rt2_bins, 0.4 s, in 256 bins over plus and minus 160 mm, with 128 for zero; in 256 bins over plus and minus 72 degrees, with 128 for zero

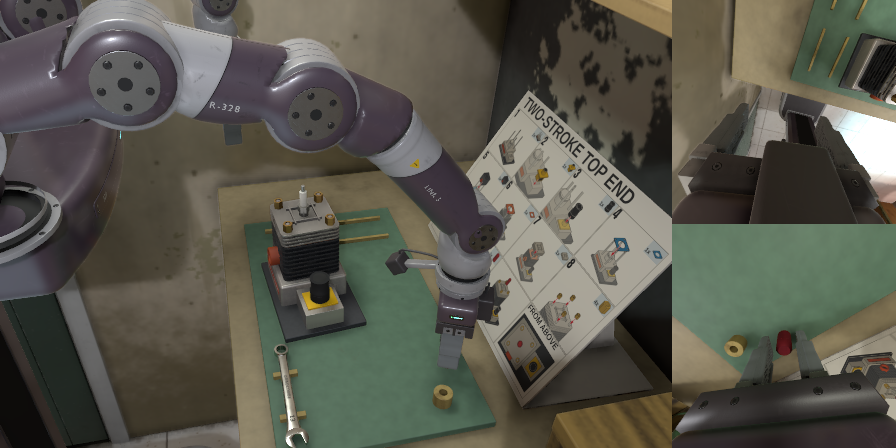R 572 -164 44, 0 0 -100, 42 91 0, 34. L 301 267 220, 0 0 -100, 9 -100 0, 94. Base. Camera 291 -697 677, 17 80 -58, 98 -21 0

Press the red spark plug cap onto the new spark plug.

0 128 128 122 128 128 128 164 128 128 128 128 128 128 0 128 128 128
